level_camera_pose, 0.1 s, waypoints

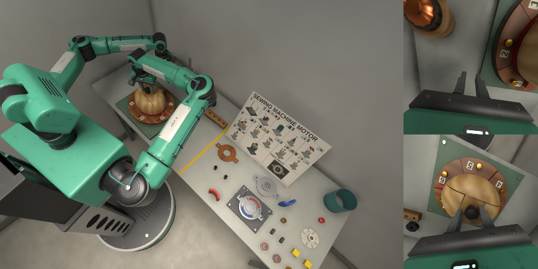R -255 849 721, 0 100 0, -98 0 21, 41. L -191 914 923, -1 100 0, -70 0 -71, 22. Base. Camera 1015, 4 88 47, 100 -4 0
R436712430500600500402500521041 L452729481499600500430500429022 B500500500

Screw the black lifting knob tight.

R436712431500600500402500522001 L452729481500600500430500428022
